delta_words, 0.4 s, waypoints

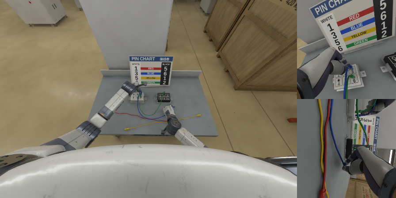R 182 721 347, 54 67 51, -63 -9 77, 0, tips 13 38 125, 17 52 126, 6 44 70, -10 40 63, -21 39 56. L -71 666 493, 27 96 4, 16 0 -99, 0, tips 13 -41 125, 18 -50 125, 7 -44 65, -10 -42 58, -22 -41 53. Base. Head 0 58. Camera 750, 0 85 53, 100 0 0

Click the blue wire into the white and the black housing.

R right 1 up 3 away 1t502509498i501493498m500500499r500500499l500501499 L right 2 near 1t503491497i501509497m500500501r500500500l500500500 B500500500 E499500
